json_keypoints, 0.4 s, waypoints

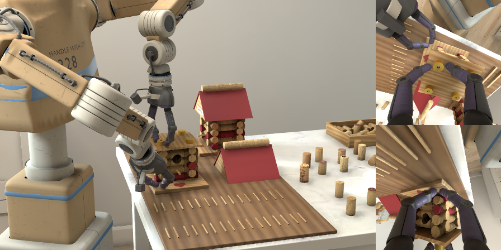R 292 36 36, 6 66 -75, -100 8 0, 4, tips 0 -11 146, 0 10 147. L 289 86 143, 0 0 -100, -78 63 0, 29, tips 0 23 146, 0 -22 146. Base. Camera 706 -1444 658, -21 93 -29, 98 22 -1
{"right": {"points": [285.1, -42.8, 125.8, 303.8, 35.1, 35.8, 280.2, 37.1, 35.7], "thumb": [0.0, -10.7, 145.9], "index": [0.0, 9.6, 146.5]}, "left": {"points": [288.9, 86.2, 263.4, 270.1, 101.4, 143.3, 308.1, 70.4, 143.5], "thumb": [0.0, 23.3, 146.4], "index": [0.0, -22.4, 146.2]}, "base": [0.0, 0.0, 0.000]}

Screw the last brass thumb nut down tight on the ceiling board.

{"right": {"points": [284.7, -43.7, 121.1, 304.9, 33.1, 30.2, 277.5, 35.4, 30.2], "thumb": [0.0, -13.8, 147.3], "index": [0.0, 10.7, 147.2]}, "left": {"points": [288.9, 86.6, 264.3, 274.3, 98.6, 144.3, 303.7, 74.1, 144.4], "thumb": [0.0, 16.2, 145.5], "index": [0.0, -18.4, 147.2]}, "base": [0.0, -0.1, 0.000]}
